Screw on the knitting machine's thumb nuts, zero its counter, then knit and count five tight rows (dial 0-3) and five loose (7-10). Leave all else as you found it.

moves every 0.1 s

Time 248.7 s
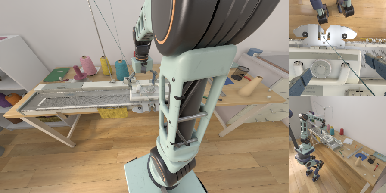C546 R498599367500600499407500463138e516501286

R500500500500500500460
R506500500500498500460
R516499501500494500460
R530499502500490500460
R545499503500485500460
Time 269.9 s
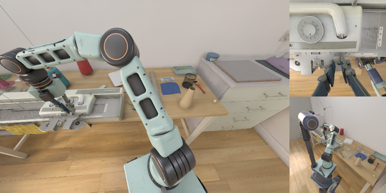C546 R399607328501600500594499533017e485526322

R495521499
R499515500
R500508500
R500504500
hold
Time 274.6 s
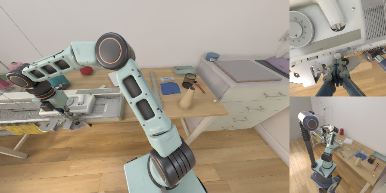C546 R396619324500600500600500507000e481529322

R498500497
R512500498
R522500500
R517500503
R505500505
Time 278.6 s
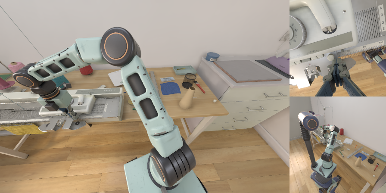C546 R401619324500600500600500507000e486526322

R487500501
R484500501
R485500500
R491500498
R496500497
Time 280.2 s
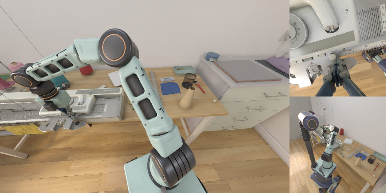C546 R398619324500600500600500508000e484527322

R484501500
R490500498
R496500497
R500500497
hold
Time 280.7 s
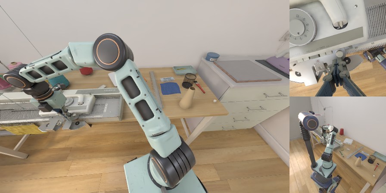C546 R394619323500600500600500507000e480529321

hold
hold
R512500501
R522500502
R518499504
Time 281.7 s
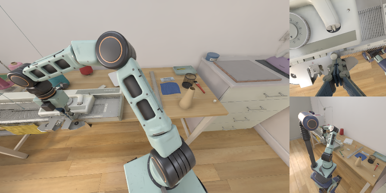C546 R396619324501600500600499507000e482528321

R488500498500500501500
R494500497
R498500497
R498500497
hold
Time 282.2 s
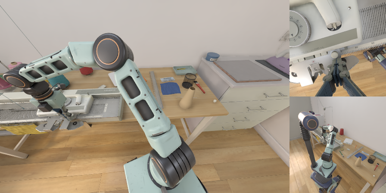C546 R394619323500600500600500507000e480529321

hold
R500499499500491500500
R500499498500483500526e501504506
R500499499500487500500
hold
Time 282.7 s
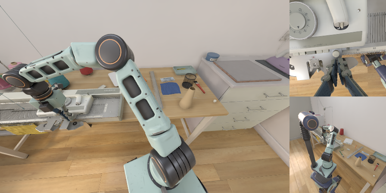C546 R394619322500600500597500524010e481530322

hold
hold
hold
R500500501
R500500505500496500500
R500500510500492500500
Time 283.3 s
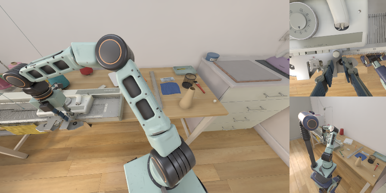C546 R394618323500600500597500526026e481530323

R500500511500490500500
R500500508500490500500
R500500504500493500500
R500501502500498500483
R500500500
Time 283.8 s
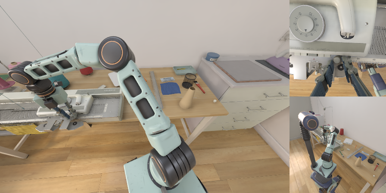C546 R394619327500600500592501539023e481532325

hold
hold
hold
hold
hold
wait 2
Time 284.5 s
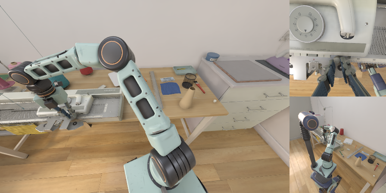C546 R394619327500600500592500539017e481532324

R500500499500506500500
R500500499500512500500
R499499499500514500500
R499499499500514500500
R499499499500515500500
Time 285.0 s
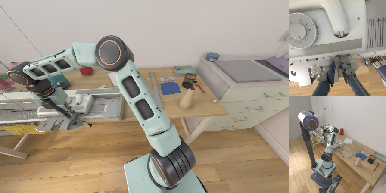C546 R394619327500600500598500518017e480531323

R499499500500514500500
R500499500500509500500
R500499500
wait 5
R500498500
hold
hold
R500498500500500500510
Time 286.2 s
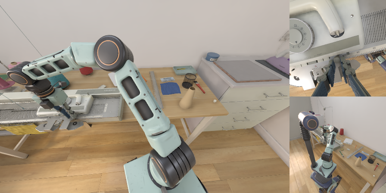C546 R394619327500600500600500508017e480530322

R500498500500500500509
hold
hold
R501495500
R501485500
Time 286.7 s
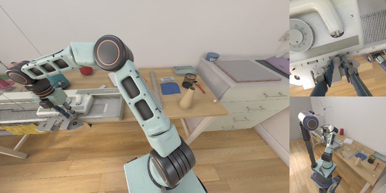C546 R394617327500600500600500508027e480530322

R501482500e503499501
Re503505507
R500499500e501509511
R503495500500502500513e504505509
R514475503500505500500e516490501
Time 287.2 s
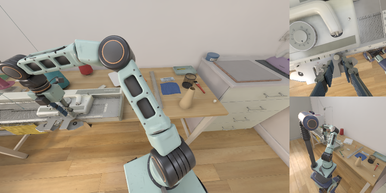C546 R394612327500600500600500507029e482531325

R527458505500508500500e527477493
R537450506500512500500e536470488
R544455507500514500500e541470485
R551465509500513499500
R558475510499513499500
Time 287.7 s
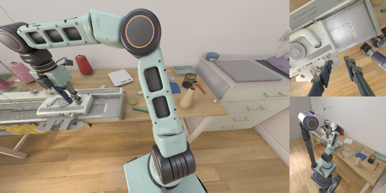C546 R415589331499600501599501485040e503516318

R561487511499512499500
R562496511499512499500e547477469
R557500510499510499500e539482468
R554501510499509499500e531486466
R548501509500508499500e522489466
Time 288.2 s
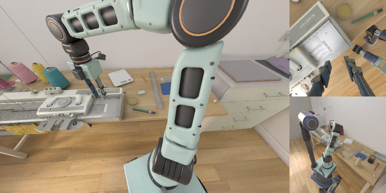C546 R444585336499600500594501467040e527504300

R544501508500508498500e515490466
R541501507499507499500
R545501508499508499500
R553501510499509499500
R557501511500510499500
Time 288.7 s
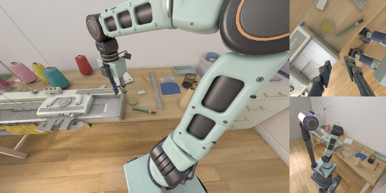C546 R472585341499600500587501451040e542503289

R561500512500511499500e544511492
R563500511499511499500e540512487
R565500512499511499500e538513485
R564501512500511499500e533512484
R565501512500512499500e529512483
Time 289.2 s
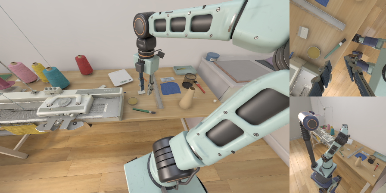C546 R506585348499600500575501434040e565510283

R565500512500511499500e524511483
R564500512499511499500e519510485
R565500513499512499500e516510487
R565500513500511499500e514509489
R564500512500511498500
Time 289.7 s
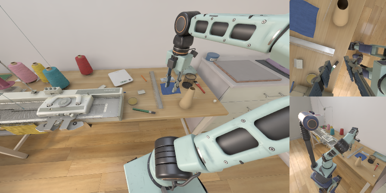C546 R538585354498600500561501421040e577517274

R564500512500511498500
R564500513500511499500
R564500513500511499500
R563500513500511499500
R564500513500512499500
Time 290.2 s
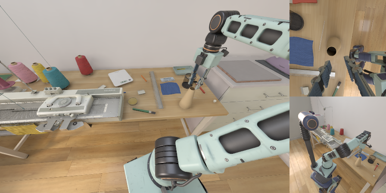C546 R576586361498600499542500409040e584522274

R566500513501512498500
R565501513501511498500
R562506513500510499500e514519519
R559516512500509499500e516523521
R555529511500508498500e516524518
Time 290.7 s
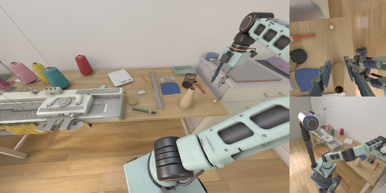C546 R611589367498600500522500403040e591531283

R547542510500506498500e517526514
R537552509e516526511
R529556508501501499500e515527507
R522553506e514525505
R517546505e511521504
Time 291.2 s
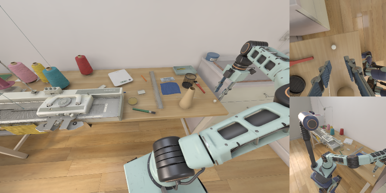C546 R630616371498600500516500401040e600547289

R514537504e508517504
R510524503e505512503
R506514502e503507502
Re501503500
R500501500500500499500
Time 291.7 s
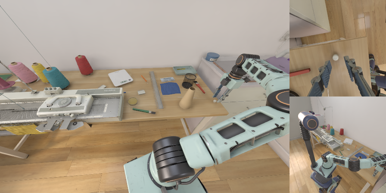C546 R635628372499600500517500401040e603553291

hold
hold
R500508502
R498516503
R498518503
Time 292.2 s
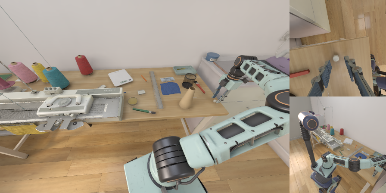C546 R634632373500600500516500401040e603554291

R499514501
R500508500
hold
hold
R500500500500500500469
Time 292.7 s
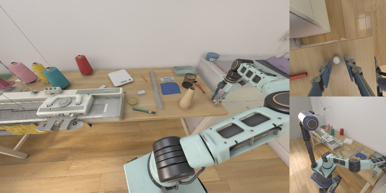C546 R634636373500600500517500401039e604555291

hold
hold
hold
hold
hold
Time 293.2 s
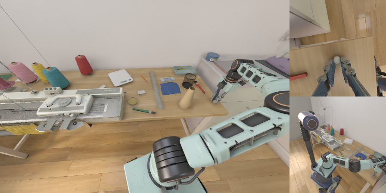C546 R634636373500600500517500401017e604555291

hold
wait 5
R498490500500498500500
R495477500500494500500
R492460500500490500500e494485498
R491448499500487500500e492482498
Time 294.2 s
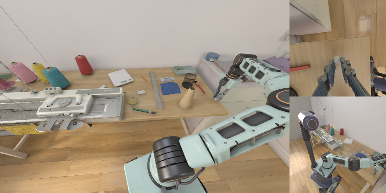C546 R632626373500600500525500403017e602551290

R490440498499485500500e489479501
R488438499499484500500e486478504
R485438500499484501500e484478507
R479442499500483501500e485479505
R463457499500482500500e487479495
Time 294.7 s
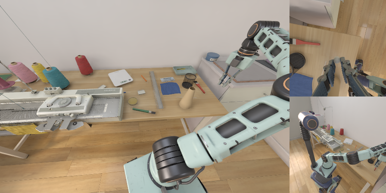C546 R624592373500600500553501415017e595539291

R447474498499482500500e488480488
R439489497499482500500e491483486
R436498497499483501500e493487487
R434502497500484501500e493489490
R433502498500484501500e492491495
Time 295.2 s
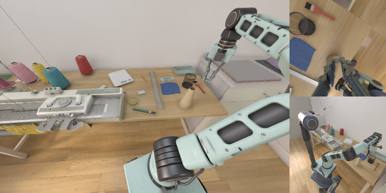C546 R592585371501600500578499437017e589530285

R433502497499484501500e492492500
R434502498499484501500e493493504
R435506498500484502500
R435510498500484502500
R435515498500484501500
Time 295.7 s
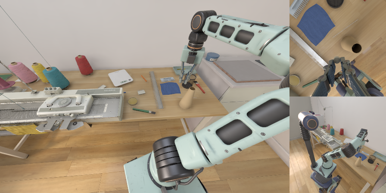C546 R556587369501600500593499464017e585525287

R436519500500484501500
R439520499500484501500
R442519499500485501500
R449517499500487501500
R459513500500490501500
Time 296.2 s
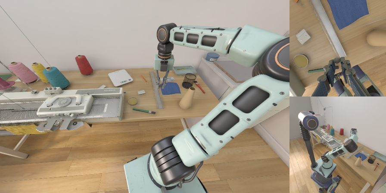C546 R526596369501600500600499490017e578524300

R471509500500493502500
R483506500500495501500
R493503500
hold
R500500500
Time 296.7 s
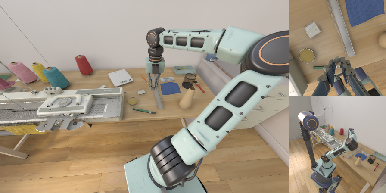C546 R515600368500600500600500501017e575525305

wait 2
B500501500
B501504500
B502506500
B502509500
B503511500
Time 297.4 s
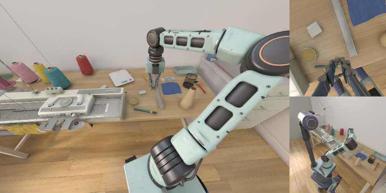C546 R515600368500600500600500500017e575525305

B503513500
B504516500
B505518500
B505520500
B505522500
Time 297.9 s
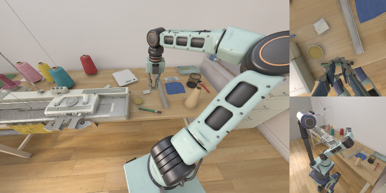C546 R515600368500600500600500500017e575525305

B506524500
B507527500
B507529500
B508530500
B508531500
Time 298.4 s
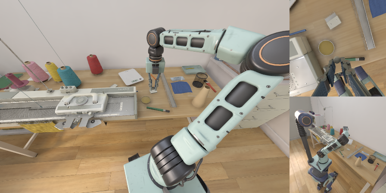C546 R515600368500600500600500500017e575525305

B508533500
B509535500
B509535500
B509537500
B509538500
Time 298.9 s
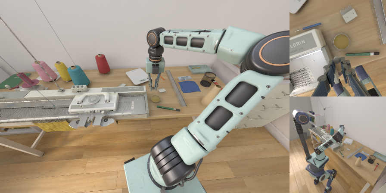C546 R515600368500600500600500500017e575525305

B510538500
B510539500
B510540500
B510540500
B510539500
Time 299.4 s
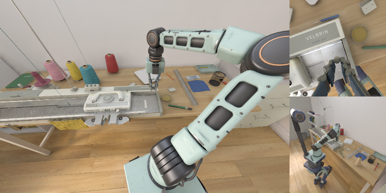C546 R515600368500600500600500500017e575525305

B510540500
B510540500
B510539500
B510538500
B510538500
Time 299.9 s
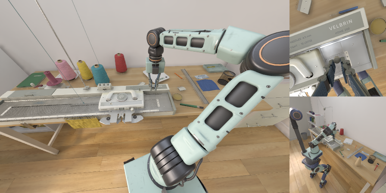C546 R515600368500600500600500500017e575525305

B509537500
B509537500
B509535500
B509534500
B508532500
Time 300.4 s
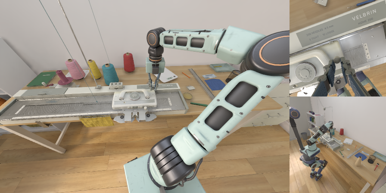C546 R515600368500600500600500500017e575525305

B507530499
B507529499
B507527500
B507525501
B506524500
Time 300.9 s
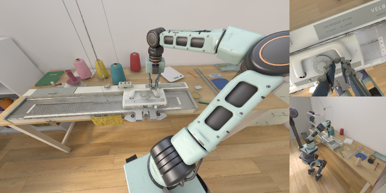C546 R515600368500600500600500500017e575525305

B505522500
B505520500
B505517500
B504515500
B503513500
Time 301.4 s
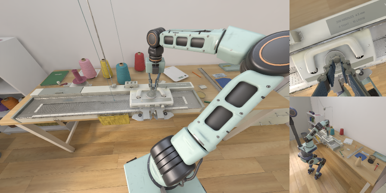C546 R515600368500600500600500500017e575525305

B502511500
B502508500
B502505500
hold
hold
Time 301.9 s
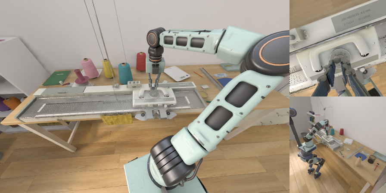C546 R515600368500600500600500500017e575525305

hold
R496502492
R490504481
R484507469
R479509460
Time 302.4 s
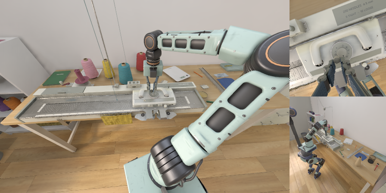C546 R511602361500600500600500500017e575523302

R478511458
R480512462
R486518474
R493523486
R498521495
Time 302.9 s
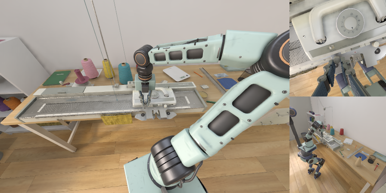C546 R502611344501600500600499500017e574520298

R500514499
R500509500
R499505500
R499502500
hold
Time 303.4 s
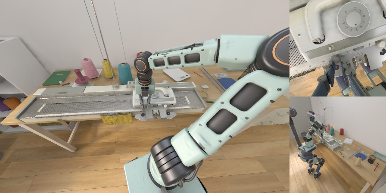C546 R502615343500600500600500500017e574521300

hold
R500501499
R499502498
R499502499
R499502499500499500500
R500503499
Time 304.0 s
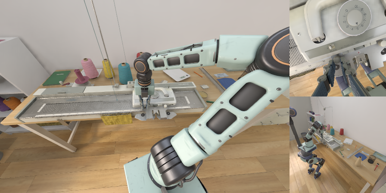C546 R501616343500600500600500501017e573521300

R500503499
R500503499
R500503500
R500503500
R500504500
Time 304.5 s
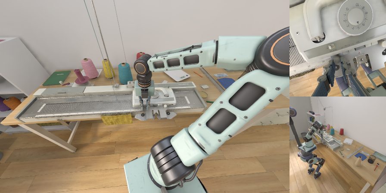C546 R501617343500600500600500501017e573521301

hold
hold
R501503500
R501502499
R501502500
R500502501500500500500
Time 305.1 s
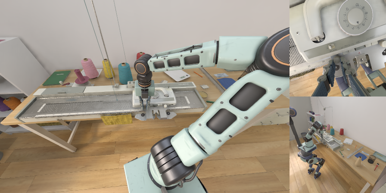C546 R501617343500600500600500501017e574521300

hold
R499502501
R498500499
hold
R498499498
hold
R499499497
